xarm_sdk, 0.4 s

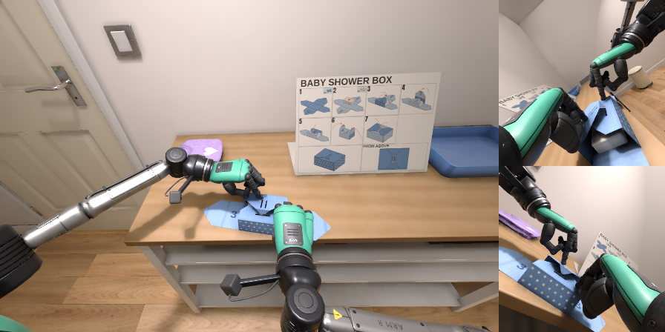R 447 32 58, 64 10 -76, 75 12 65, 0, tips 21 44 80, 18 48 125, 6 43 74, -10 40 66, -22 39 60. L 499 99 63, 9 -59 -80, -12 79 -60, 0, tips 21 -44 81, 17 -50 125, 6 -44 75, -10 -40 66, -23 -39 60. Base. Camera 168 22 470, 72 21 -66, 24 -97 -4
right.set_servo_cartesian([447.3, 32.5, 58.1, 139.8, -0.2, 99.0])
right.set_gripper_position(0)
right.move_thumb(20.9, 44.2, 80.4)
right.move_index(17.6, 47.8, 124.5)
right.move_middle(5.9, 43.2, 74.1)
right.move_ring(-10.1, 40.2, 66.0)
right.move_little(-22.2, 38.7, 59.8)
left.set_servo_cartesian([498.9, 98.9, 63.2, -143.2, -0.1, -171.6])
left.set_gripper_position(0)
left.move_thumb(20.6, -43.9, 80.5)
left.move_index(16.8, -50.3, 125.2)
left.move_middle(5.9, -43.6, 74.6)
left.move_ring(-10.3, -39.7, 66.4)
left.move_little(-22.5, -39.1, 59.8)
base.move(0.0, 0.0, 0.0)

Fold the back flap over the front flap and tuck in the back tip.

right.set_servo_cartesian([453.1, 32.8, 51.8, 139.7, -0.3, 99.0])
right.move_thumb(20.9, 44.3, 80.4)
right.move_index(17.5, 47.9, 124.9)
right.move_ring(-10.1, 39.9, 66.6)
right.move_little(-22.2, 38.7, 59.7)
left.set_servo_cartesian([498.8, 98.7, 63.1, -143.2, -0.1, -171.6])
left.move_thumb(20.6, -44.0, 80.6)
left.move_index(16.0, -55.1, 125.9)
left.move_middle(5.9, -43.6, 74.5)
left.move_ring(-10.3, -39.7, 66.3)
left.move_little(-22.6, -38.6, 60.6)
